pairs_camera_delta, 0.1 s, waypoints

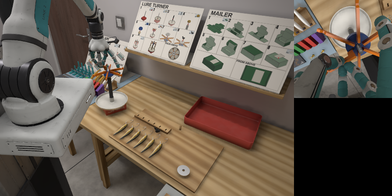R -250 -184 1107, 1 83 56, -50 49 -72, 2, tips 0 -8 145, 90 -29 145, 6 7 146, -6 7 147, -89 -29 145. Base. Camera 1561, -1 -83 -56

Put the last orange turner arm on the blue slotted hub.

position x=+1 y=+0 z=+0 grip=-2 thumb thumb_x=-1 thumb_y=+15 thumb_z=-9 index index_x=-1 index_y=+0 index_z=+0 middle middle_x=-12 middle_y=-15 middle_z=-12 ring ring_x=+10 ring_y=-9 ring_z=-8 little little_x=+0 little_y=+0 little_z=+0 | base forward=+0 left=-1 turn_left=+0.0
